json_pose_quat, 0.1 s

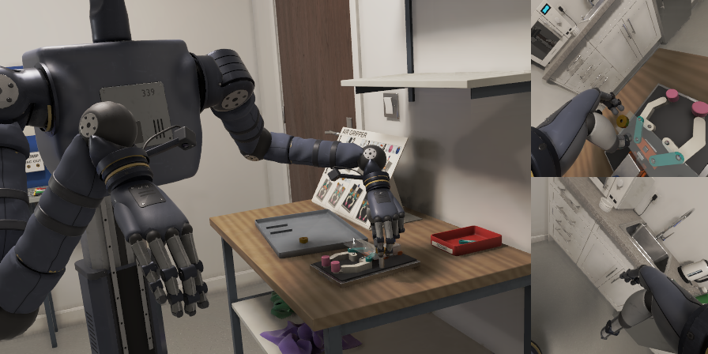R 469 -133 263, 0 0 -100, 100 0 0, 96, tips 15 -12 123, 21 106 124, 4 106 125, -13 107 122, -28 104 102. L 208 530 69, 0 0 -100, -84 55 0, 45, tips 15 -17 124, 24 -77 125, 6 -76 125, -10 -40 66, -22 -39 59. Base. Camera 1059 -403 524, -79 57 -20, 60 80 -9
{"right": {"position": [0.469, -0.133, 0.263], "rotation": [0.000, -0.707, -0.707, 0.000], "gripper": 0.096, "thumb": [0.015, -0.012, 0.123], "index": [0.021, 0.106, 0.124], "middle": [0.004, 0.106, 0.125], "ring": [-0.013, 0.107, 0.122], "little": [-0.028, 0.104, 0.102]}, "left": {"position": [0.208, 0.530, 0.069], "rotation": [0.000, 0.476, -0.879, 0.000], "gripper": 0.045, "thumb": [0.015, -0.017, 0.124], "index": [0.024, -0.077, 0.125], "middle": [0.006, -0.076, 0.125], "ring": [-0.010, -0.040, 0.066], "little": [-0.022, -0.039, 0.059]}, "base": [0.000, 0.000, 0.000]}

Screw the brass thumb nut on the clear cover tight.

{"right": {"position": [0.469, -0.133, 0.262]}, "left": {"position": [0.209, 0.529, 0.069], "rotation": [0.001, 0.671, -0.741, -0.002], "ring": [-0.010, -0.040, 0.065], "little": [-0.021, -0.039, 0.059]}}
